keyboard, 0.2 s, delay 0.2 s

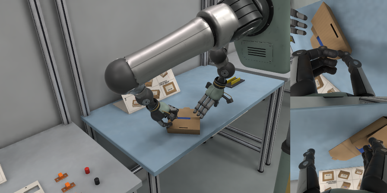R 269 583 1034, -28 94 21, -74 -7 -67, 126, tips 0 -76 145, 23 82 142, 0 74 147, -23 74 147. L 68 595 948, 46 81 35, -65 58 -49, 0, tips 0 3 147, 23 -11 108, 0 -12 109, -23 -11 109. Base. Camera 649, -4 42 90, 100 9 0

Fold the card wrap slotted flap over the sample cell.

R> index 0 0 1 L> z7
